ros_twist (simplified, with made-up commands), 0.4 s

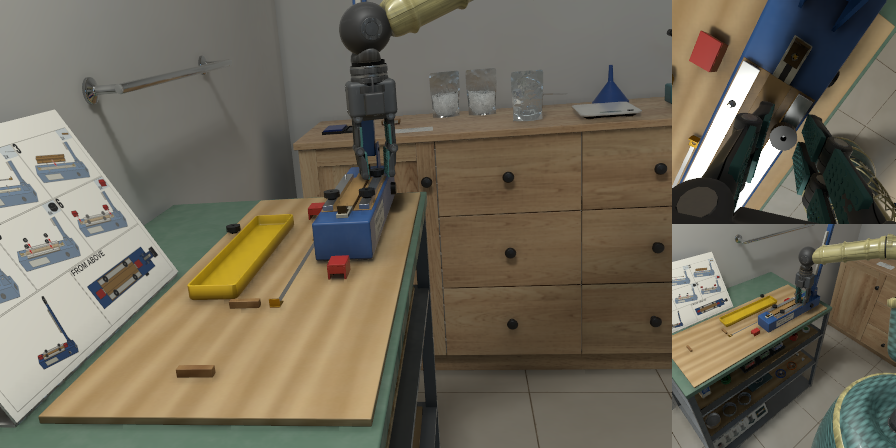R 787 -241 102, 0 0 -100, -87 -49 0, 31. Base. Camera 331 887 353, 42 -87 -28, -91 -41 -10

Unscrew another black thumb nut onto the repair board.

twist: {linear: {x: -0.001, y: 0.000, z: 0.000}, angular: {x: 0.01, y: 0.00, z: -1.71}}
gripper: {position: 0.012}
cmd_vel: {linear: {x: 0.000, y: 0.000}, angular: {z: 0.000}}
